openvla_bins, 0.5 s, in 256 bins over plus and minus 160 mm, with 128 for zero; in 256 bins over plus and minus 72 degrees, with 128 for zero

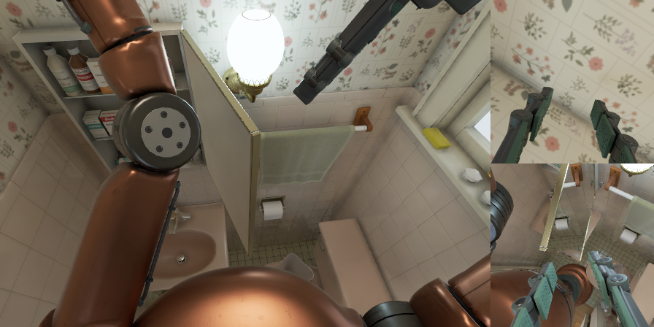R 97 -110 309, -37 40 84, 61 -58 54, 46. L -488 -397 329, -97 -7 23, -18 -40 -90, 54. Camera 1596, 0 -63 -78

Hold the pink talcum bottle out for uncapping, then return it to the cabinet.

139 136 203 98 117 141 85 124 121 124 138 95 137 99
